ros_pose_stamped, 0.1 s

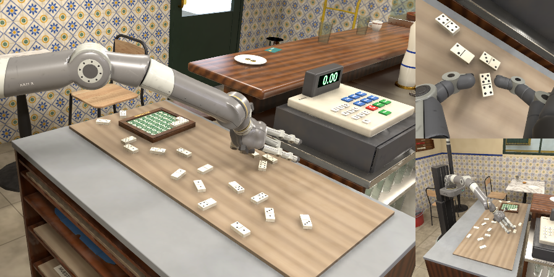R 950 -198 65, 65 24 -72, 57 -79 25, 31, tips 0 -28 158, 30 124 157, 0 26 160, -30 124 157. Base. Camera 81 -1200 738, 49 75 -44, 85 -52 7
pose: {position: {x: 0.9499, y: -0.1981, z: 0.0653}, orientation: {x: 0.868, y: 0.326, z: 0.373, w: 0.002}}
gripper: {position: 0.0308}
thumb: {thumb_x: 0.0000, thumb_y: -0.0281, thumb_z: 0.1576}
index: {index_x: 0.0303, index_y: 0.1244, index_z: 0.1569}
middle: {middle_x: 0.0000, middle_y: 0.0260, middle_z: 0.1599}
ring: {ring_x: -0.0303, ring_y: 0.1240, ring_z: 0.1572}
base: {forward: 0.0000, left: 0.0000, turn_left: 0.000}

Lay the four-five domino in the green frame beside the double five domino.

pose: {position: {x: 0.9571, y: -0.2170, z: 0.0603}, orientation: {x: 0.886, y: 0.256, z: 0.387, w: -0.024}}
gripper: {position: 0.0307}
thumb: {thumb_x: 0.0000, thumb_y: -0.0278, thumb_z: 0.1577}
index: {index_x: 0.0303, index_y: 0.1238, index_z: 0.1577}
middle: {middle_x: 0.0000, middle_y: 0.0260, middle_z: 0.1600}
ring: {ring_x: -0.0303, ring_y: 0.1242, ring_z: 0.1571}
base: {forward: -0.0001, left: 0.0000, turn_left: 0.000}
